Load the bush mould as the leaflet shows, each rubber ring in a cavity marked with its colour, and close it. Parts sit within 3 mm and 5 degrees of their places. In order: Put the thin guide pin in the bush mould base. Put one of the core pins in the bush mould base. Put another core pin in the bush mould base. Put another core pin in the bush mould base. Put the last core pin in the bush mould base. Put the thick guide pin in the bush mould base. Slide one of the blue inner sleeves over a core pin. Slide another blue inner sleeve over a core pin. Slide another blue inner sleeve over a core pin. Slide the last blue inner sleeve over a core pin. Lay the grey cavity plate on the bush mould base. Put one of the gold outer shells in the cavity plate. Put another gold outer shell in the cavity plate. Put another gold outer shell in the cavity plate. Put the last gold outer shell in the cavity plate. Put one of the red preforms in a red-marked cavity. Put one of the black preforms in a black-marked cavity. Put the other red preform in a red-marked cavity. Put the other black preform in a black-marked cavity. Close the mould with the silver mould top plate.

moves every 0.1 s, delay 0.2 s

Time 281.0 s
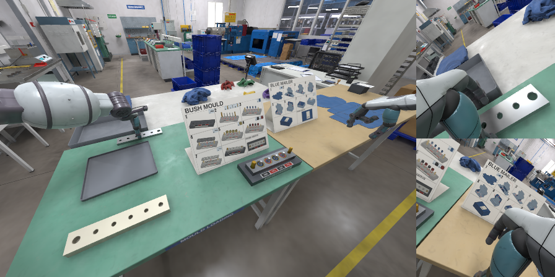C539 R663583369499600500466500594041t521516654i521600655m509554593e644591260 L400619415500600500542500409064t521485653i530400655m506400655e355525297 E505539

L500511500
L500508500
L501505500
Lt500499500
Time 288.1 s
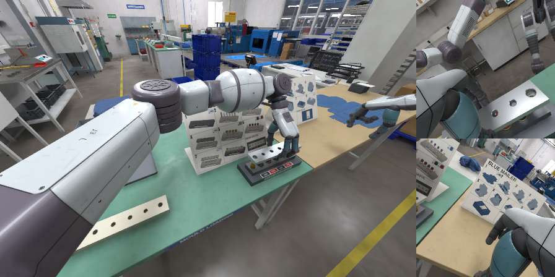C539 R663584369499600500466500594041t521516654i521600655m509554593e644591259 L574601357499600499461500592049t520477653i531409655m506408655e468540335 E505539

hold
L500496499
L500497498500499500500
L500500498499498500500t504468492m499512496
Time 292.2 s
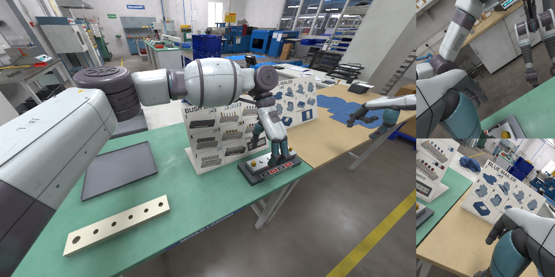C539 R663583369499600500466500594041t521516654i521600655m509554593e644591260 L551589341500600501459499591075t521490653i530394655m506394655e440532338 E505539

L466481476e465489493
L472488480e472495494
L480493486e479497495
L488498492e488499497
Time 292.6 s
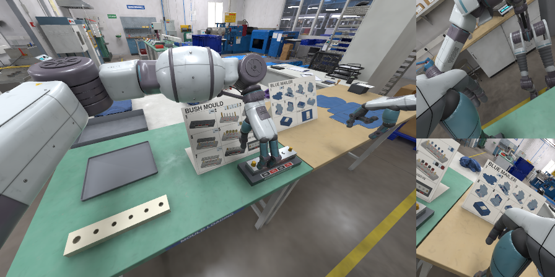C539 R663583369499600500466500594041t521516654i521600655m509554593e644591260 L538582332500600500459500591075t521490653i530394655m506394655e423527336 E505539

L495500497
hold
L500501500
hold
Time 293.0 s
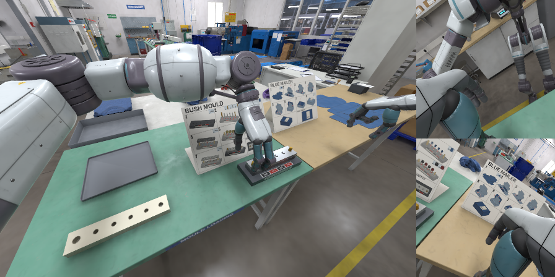C539 R663583369499600500466500594041t521516654i521600655m509554593e644591260 L532580328500600500459500591075t521490653i530394655m506394655e416526334 E505539

hold
hold
hold
hold
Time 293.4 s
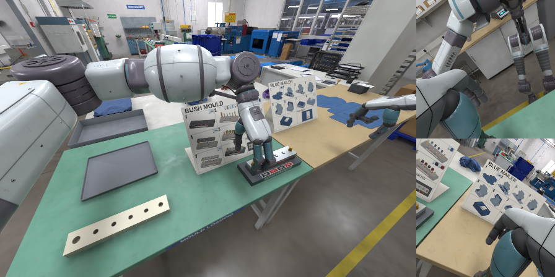C539 R663583369499600500466500594041t521516654i521600655m509554593e644591260 L532580328499600499459500591075t521490653i530394655m506394655e416526334 E505539

hold
hold
hold
hold
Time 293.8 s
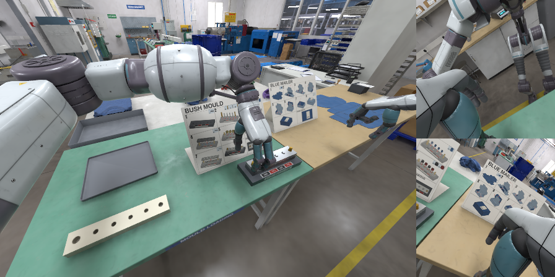C539 R663583369499600500466500594041t521516654i521600655m509554593e644591260 L532580328499600499459500591075t521490653i530394655m506394655e416526334 E505539

done
